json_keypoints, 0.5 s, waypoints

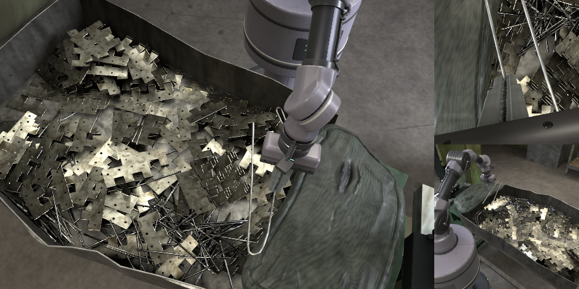R 593 -286 198, 9 -14 -99, -46 -89 9, 4. Camera 953 -524 1042, -50 14 -86, 25 97 1
{"arm": {"points": [582.7, -269.1, 316.1, 598.8, -275.5, 196.8, 587.9, -296.7, 198.8]}}

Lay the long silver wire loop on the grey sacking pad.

{"arm": {"points": [654.4, -173.8, 317.3, 666.6, -178.1, 197.6, 652.7, -192.4, 198.4]}}
